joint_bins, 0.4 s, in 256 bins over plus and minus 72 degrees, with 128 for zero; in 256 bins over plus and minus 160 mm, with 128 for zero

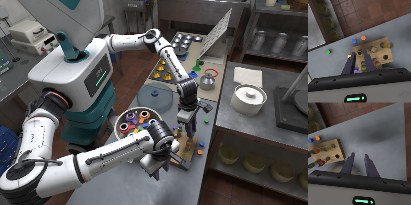R joints 118 50 -116 96 107 -85 75, 478 -284 1003, 0 0 -100, -55 -83 0, 37. L joints 105 -5 -112 57 108 -71 39, 575 -59 966, 19 -7 -98, -34 -94 0, 29. Torso joints 368. Base. Camera 537 -521 1654, -19 65 -73, 97 23 -4

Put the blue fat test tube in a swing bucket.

128 128 128 128 128 128 128 74 130 128 127 128 131 128 127 32 128 128 128 128
